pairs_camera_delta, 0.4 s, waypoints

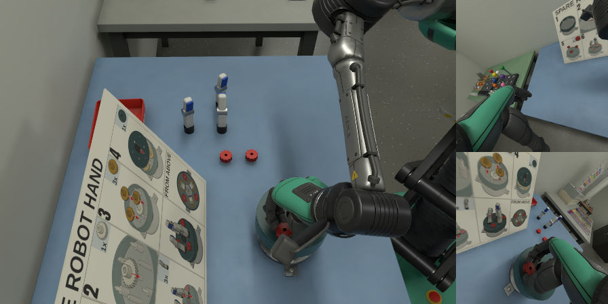R 91 125 641, -2 63 78, -49 -68 54, 19, tips 14 27 125, 24 61 125, 6 62 125, -10 43 56, -22 42 51. L 333 223 400, -2 62 78, 75 -51 42, 96, tips 15 12 123, 21 -106 124, 4 -106 125, -12 -107 122, -28 -104 102. Base. Camera 686, 2 -62 -78

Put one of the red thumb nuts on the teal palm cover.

R: position x=+1 y=-4 z=-8 rotation rx=+1.4 ry=-25.7 rz=-32.5 grip=+8 thumb thumb_x=+0 thumb_y=-4 thumb_z=+0 index index_x=+0 index_y=+6 index_z=+0 middle middle_x=+0 middle_y=+6 middle_z=+0 ring ring_x=+0 ring_y=+0 ring_z=+1 little little_x=+1 little_y=+0 little_z=+1 | L: position x=+0 y=-1 z=+0 rotation rx=+0.0 ry=+0.0 rz=+0.0 | base forward=+0 left=+0 turn_left=+0.0
